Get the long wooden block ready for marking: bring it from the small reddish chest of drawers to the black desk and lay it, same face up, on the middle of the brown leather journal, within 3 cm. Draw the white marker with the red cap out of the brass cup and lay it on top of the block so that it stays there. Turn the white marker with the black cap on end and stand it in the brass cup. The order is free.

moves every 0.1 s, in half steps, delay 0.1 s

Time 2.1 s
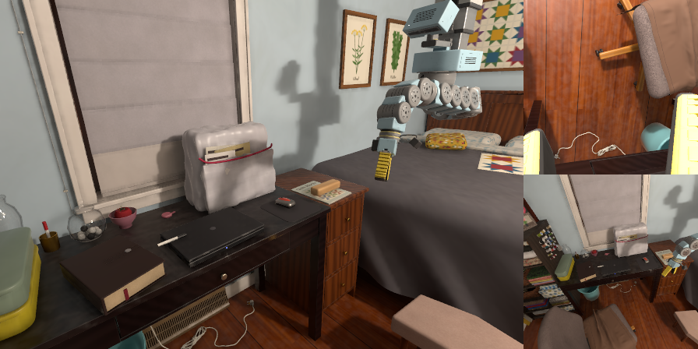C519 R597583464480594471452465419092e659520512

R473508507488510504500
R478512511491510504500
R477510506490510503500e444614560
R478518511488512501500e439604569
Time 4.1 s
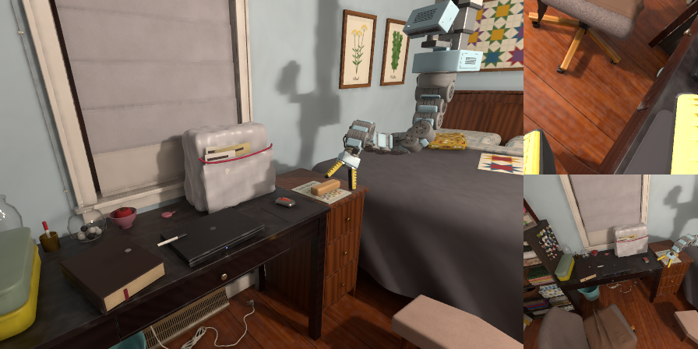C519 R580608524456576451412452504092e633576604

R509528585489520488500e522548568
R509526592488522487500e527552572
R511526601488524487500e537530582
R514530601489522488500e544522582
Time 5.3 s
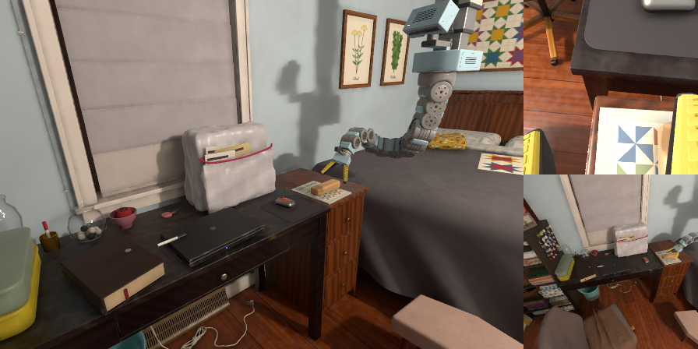C519 R590625587452576457420482557092e661595646

R522522602489524488500e561508547
R522520595490524490500
R517518586491522491500
R519518570491518491500
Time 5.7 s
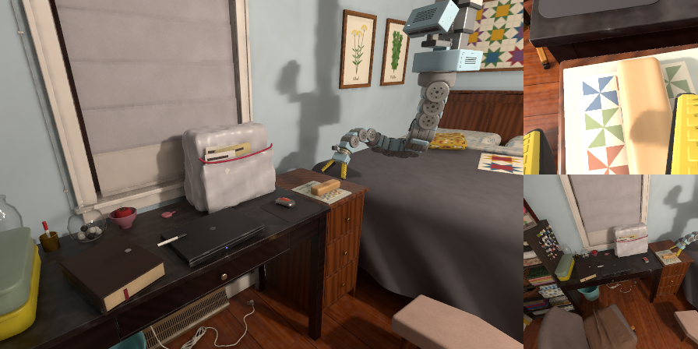C519 R595629609450576460431493572092e675598657

R514514561494514495500
R511510546495512496500
R507508534498508497500
R504504519499504498500
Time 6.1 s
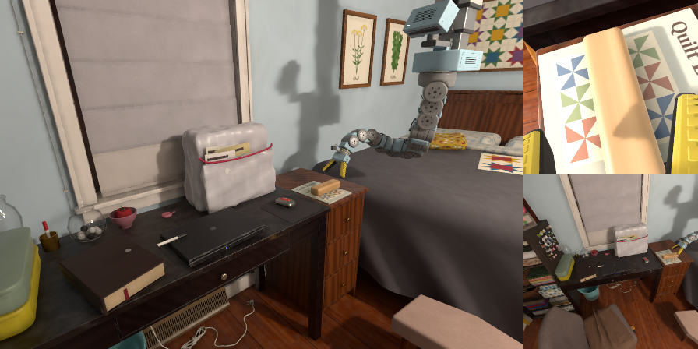C519 R598632621449576461439499579092e683600661

hold
hold
hold
hold
R489508491
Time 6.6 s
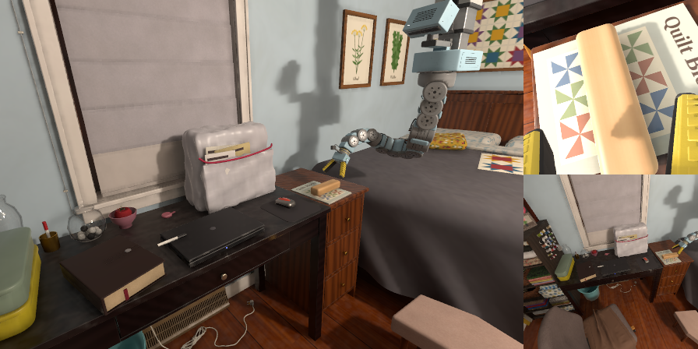C519 R598632622449576461439500580092e684600662

R476518480
R465524471500498500500
R458528469500496500500
R456530470
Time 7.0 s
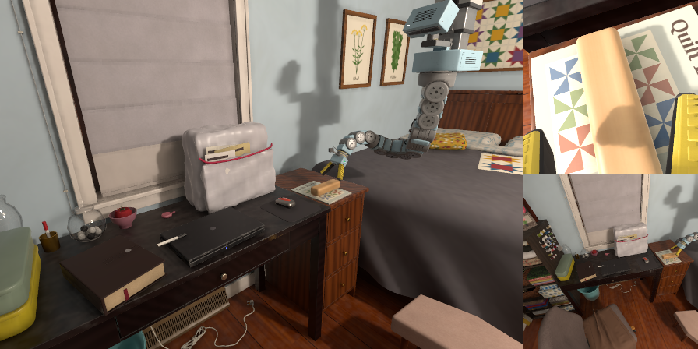C519 R593636619449576460438500579092e679602659

R462530471
R474532477
R483532487503500500500
R491524491
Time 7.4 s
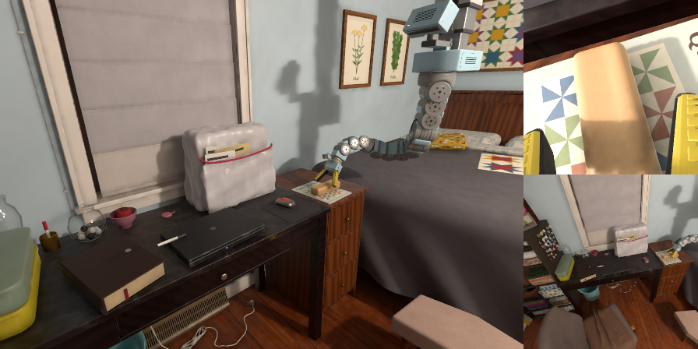C519 R585643612450576459437501578092e671606654

R493516493e498500497
R496508498
hold
hold
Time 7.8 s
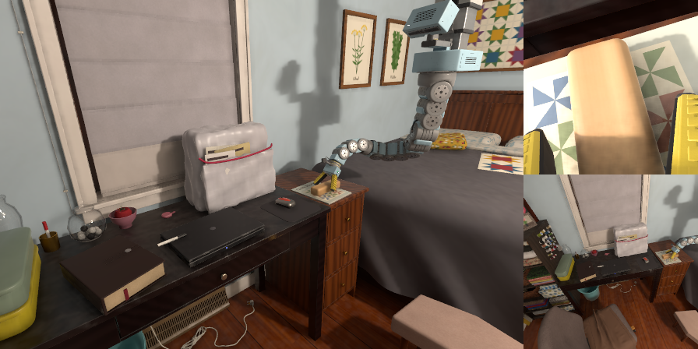C519 R583647611450577460437500578092e670607652

R500502500500500500460
R500502500500500500460
R500500500500500500460
R500500500500500500460
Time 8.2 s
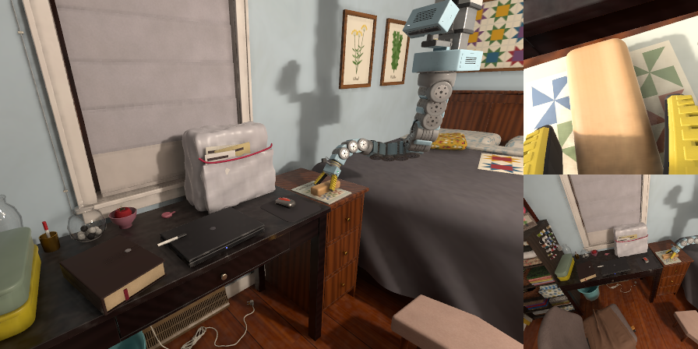C519 R583647611450577460437500578074e670607652

R500500500500500500460
R500498500499500498490
R500498500499500498490
R500500500500500500490
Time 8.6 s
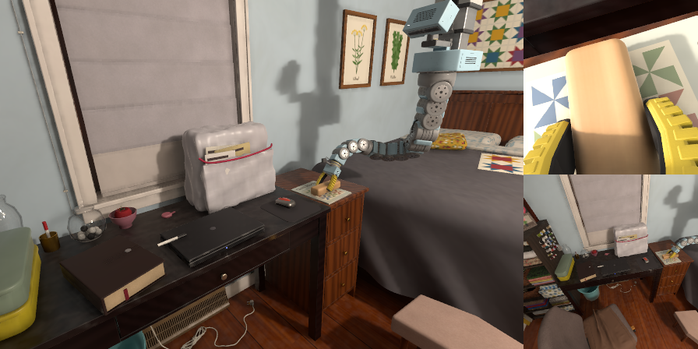C519 R583647611450577460437500578058e670607652

hold
hold
hold
hold
R500480500
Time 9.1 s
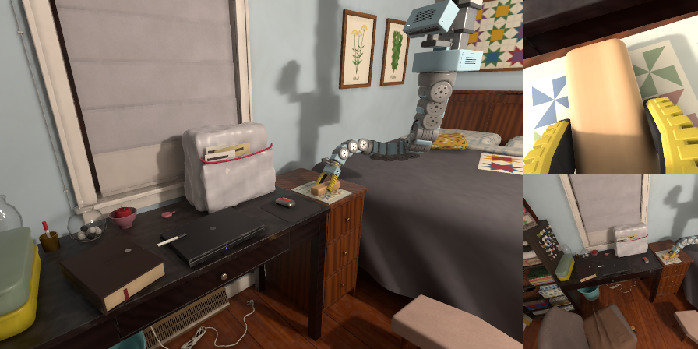C519 R583647611450577460437500578058e670607652

R500458500
R502438499
R508424494498496501500
R520418490498492501500
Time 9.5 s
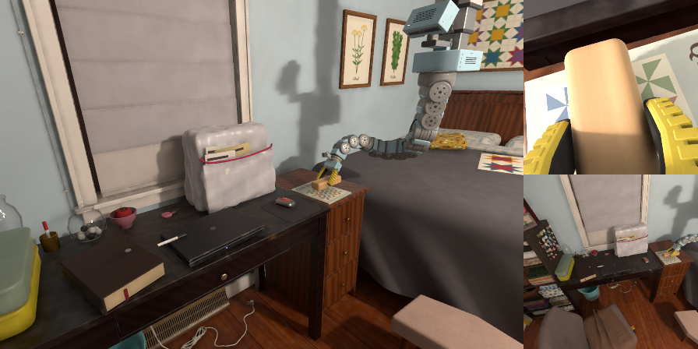C519 R584637611450577460437499578058e669603654

R532416487499490498500
R542426487499482498500
R547444493498476501500
R544466503498474501500e509490523
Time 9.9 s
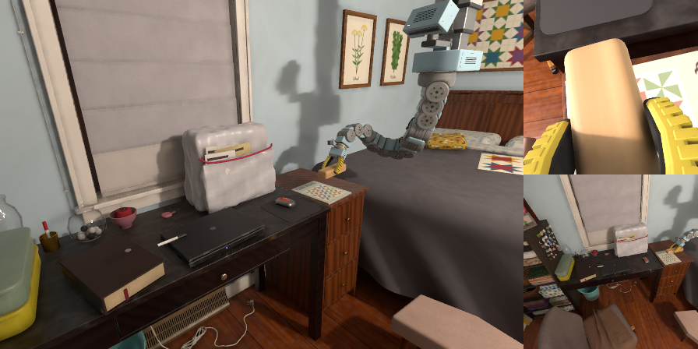C519 R592620609454577456430499571058e669596658

R531480509499476498500e504484526
R519488513500480497500e500482524
R515492511499484498500e502484520
R507494507500490500500
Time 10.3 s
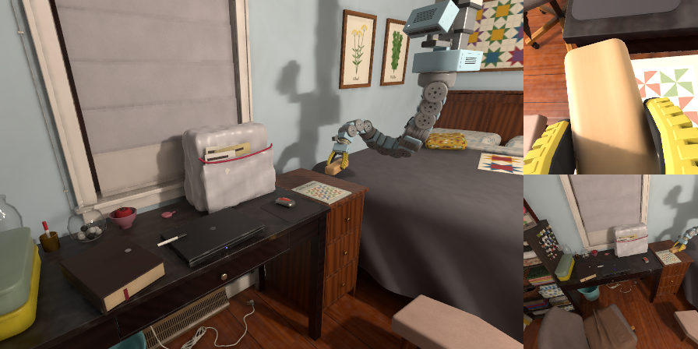C519 R599617611462576448419500559058e671593663

hold
hold
hold
hold
B502500500
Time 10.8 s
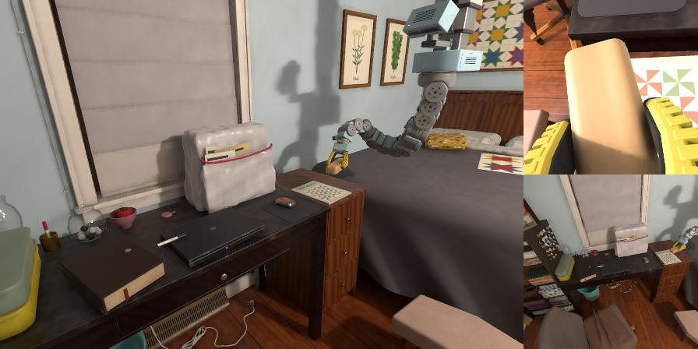C519 R600616612463576447418500557058e671592664

B506500500
B510500500
B514500500
R500498500 B519500500
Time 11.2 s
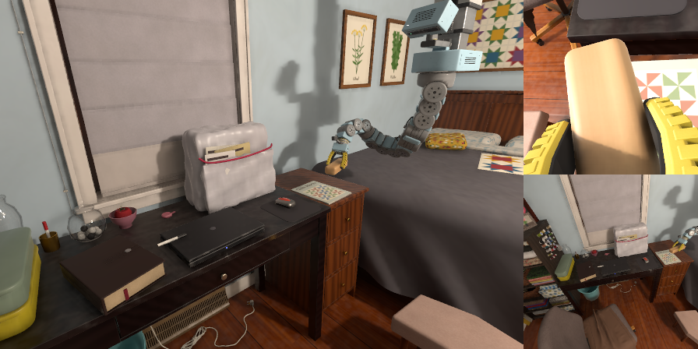C519 R598616610463576447418500557058e669592663

B523500500
B526501500
B530501500
B534500499
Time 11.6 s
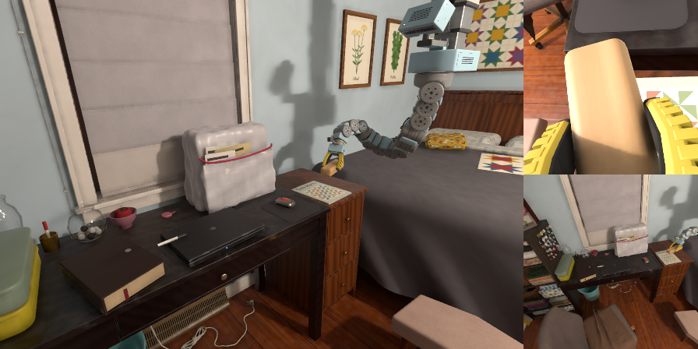C519 R590616604463576447418500557058e662592657

B538500499
B541500500
B544501500
B547501500
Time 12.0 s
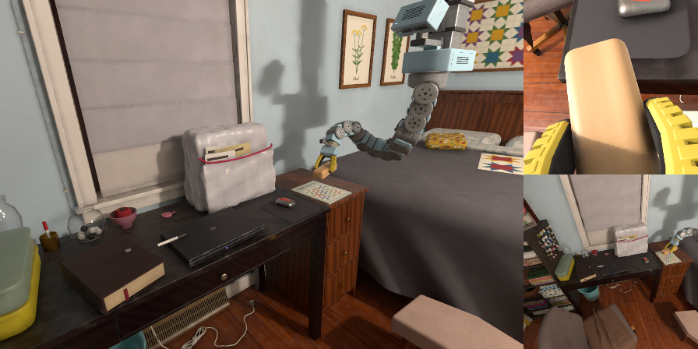C519 R577616594463576447418500557058e649592647

B551500500
B554501499
B556501499
B559500500
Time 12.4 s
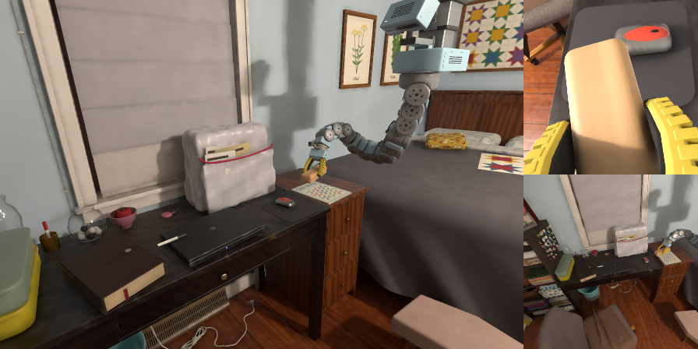C519 R560616580463576447418500557058e632592632

B562501500
B564501499
B566501499
B568501500
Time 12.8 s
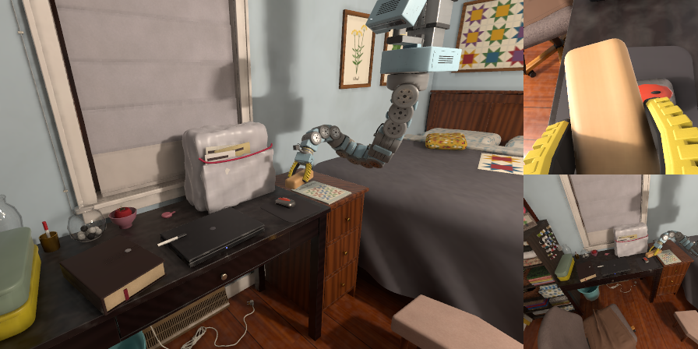C519 R539616563463576447418500557058e610592616

B569501500
B570501499
B572501499
B573502500
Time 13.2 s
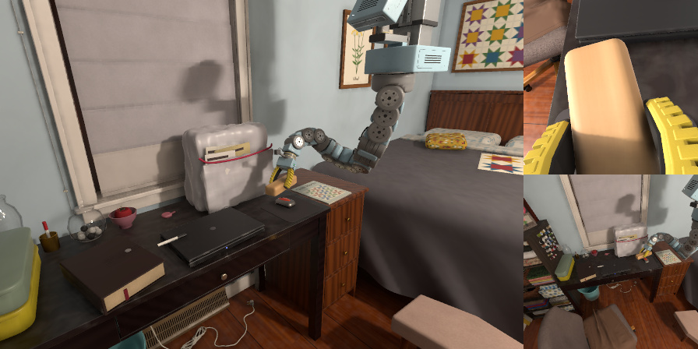C519 R515616544463576447418500557058e586592596

B573502500
B573501499
B574501499
B574501500
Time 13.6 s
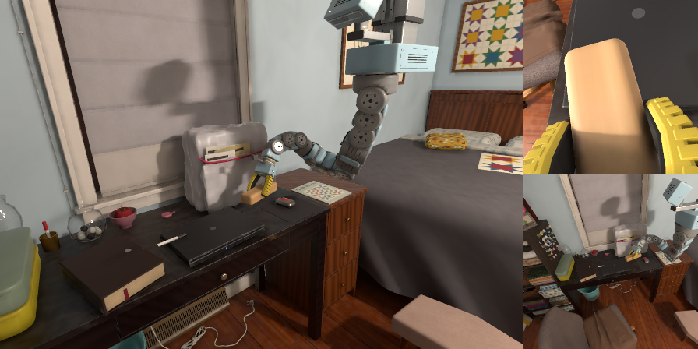C519 R489616523463576447418500558058e561592576

B574501500
B573502499
B572502499
B571501500
